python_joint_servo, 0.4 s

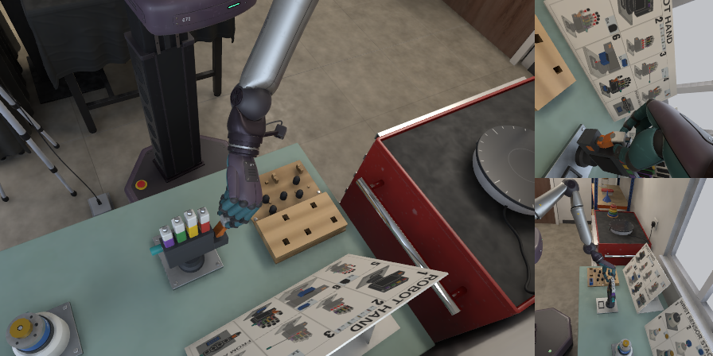R joints -29 67 -40 112 18 -23 -4, 531 -159 151, -2 -58 -82, 99 -9 4, 6, tips 15 33 124, 15 63 125, 7 45 63, -10 43 56, -22 42 51. Torso joints 872. Base. Camera 816 -347 839, -39 38 -84, 57 81 11
arm.servo_j([-0.501, 1.171, -0.704, 1.962, 0.306, -0.406, -0.066])
arm.gripper.move(0.006)
arm.move_thumb(0.015, 0.033, 0.124)
arm.move_index(0.015, 0.063, 0.125)
arm.move_middle(0.007, 0.045, 0.063)
arm.move_ring(-0.010, 0.043, 0.056)
arm.move_little(-0.022, 0.042, 0.051)
torso.move(0.872)
base.move(0.000, 0.000, 0.000)

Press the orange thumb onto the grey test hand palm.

arm.servo_j([-0.501, 1.194, -0.699, 1.954, 0.318, -0.418, -0.061])
arm.gripper.move(0.000)
arm.move_thumb(0.016, 0.047, 0.119)
arm.move_index(0.017, 0.049, 0.120)
arm.move_middle(0.006, 0.044, 0.063)
arm.move_little(-0.021, 0.041, 0.052)
